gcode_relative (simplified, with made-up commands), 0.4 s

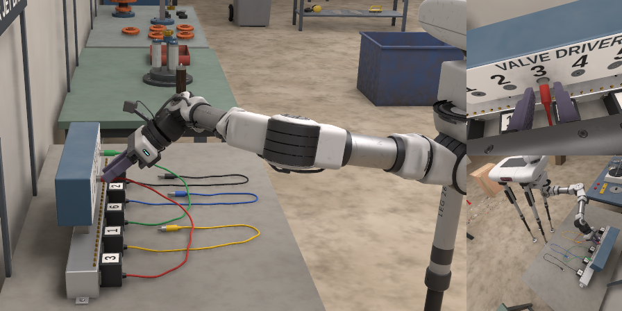R 832 -429 148, 74 -20 -64, -26 -97 0, 28. Base. Camera 1155 1042 760, -36 -86 -35, -93 38 3

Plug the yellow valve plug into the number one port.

G91 G1 X-68.5 Y16.6 Z28.9 A0.1 B-0.9 C1.4 S28.3
